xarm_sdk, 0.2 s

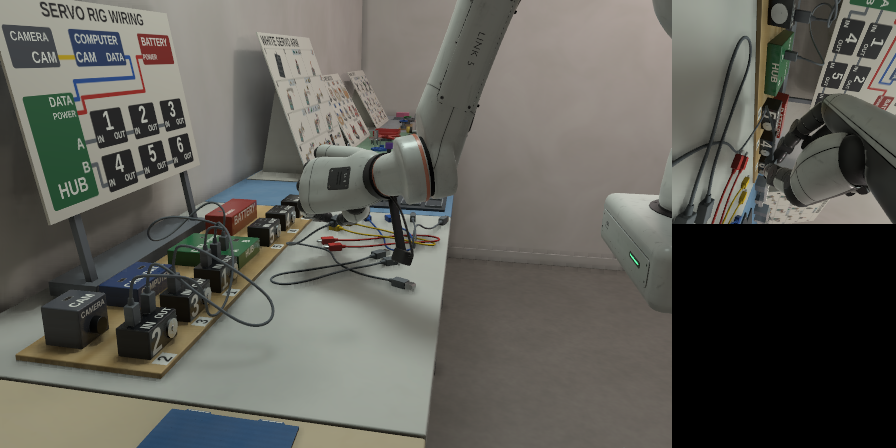R 608 -99 82, 10 -89 -44, 100 8 6, 0, tips 33 59 174, 31 87 179, 8 53 98, -14 52 85, -30 52 79. Base. Camera 396 857 344, 21 -94 -28, -97 -22 1
arm.set_servo_cartesian([608.4, -99.3, 82.3, 171.8, 63.3, 87.0])
arm.set_gripper_position(0)
arm.move_thumb(33.3, 59.4, 174.0)
arm.move_index(30.8, 87.4, 178.7)
arm.move_middle(7.9, 52.5, 97.7)
arm.move_ring(-13.9, 52.2, 85.0)
arm.move_little(-30.0, 52.2, 79.5)
base.move(0.0, 0.0, 0.0)

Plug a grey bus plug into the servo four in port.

arm.set_servo_cartesian([613.3, -113.2, 86.5, 166.6, 62.8, 90.8])
arm.move_thumb(35.2, 71.1, 169.3)
arm.move_index(29.7, 72.9, 174.2)
arm.move_ring(-14.0, 51.5, 85.7)
arm.move_little(-29.1, 52.3, 79.4)
base.move(0.0, -0.1, 0.0)
